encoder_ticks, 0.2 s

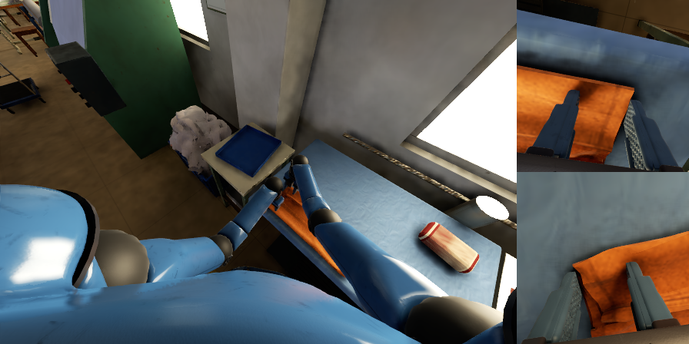R joints -14 34 47 2 -83 -133, 598 -81 844, -4 3 -100, -56 -83 0, 46. L joints -27 13 80 1 -88 -6, 485 3 845, 7 -5 -100, 56 83 0, 46. Torso joints 767. Base. Head 10 55. Camera 101 13 1682, 56 10 -82, 18 -98 0
1892,2436,2585,2072,1100,537,46,1736,2198,2959,2055,1045,1977,46,767,0,0,2048,2163,2674

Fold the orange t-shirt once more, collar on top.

1894,2432,2578,2072,1112,535,46,1733,2196,2947,2055,1060,1979,46,767,0,0,2048,2163,2674
